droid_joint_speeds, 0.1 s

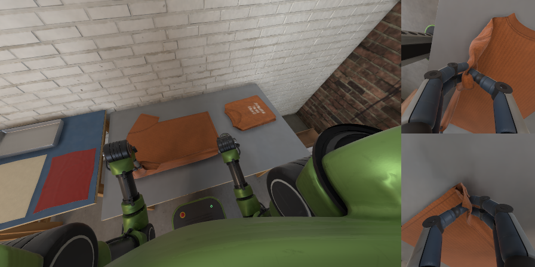R joints -3 -17 123 -21 -68 -147, 421 -243 73, 6 0 -100, -87 48 -5, 0, tips 0 -8 142, 12 10 146, -12 8 145. L joints 1 -6 133 -11 -97 -168, 406 245 170, -17 0 -99, 94 31 -16, 0, tips 0 7 143, 12 -7 145, -12 -9 145. Torso joints 664. Base. Head -15 58. Camera 99 -18 855, 51 -14 -85, -26 -97 0

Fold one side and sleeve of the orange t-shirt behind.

[0.03, 0.01, -0.02, 0.01, 0.02, -0.02, 1.00, 0.000, 0.000, 0.000, 0.000, 0.000, 0.000, 0.000, 0.000, 0.000, 0.00, 0.00, 0.01, 0.00, 0.00, 0.00, 1.00, 0.000, 0.000, 0.000, 0.000, 0.000, 0.000, 0.000, 0.000, 0.000, 0.000, 0.000, 0.000, 0.00, 0.00, 0.00]
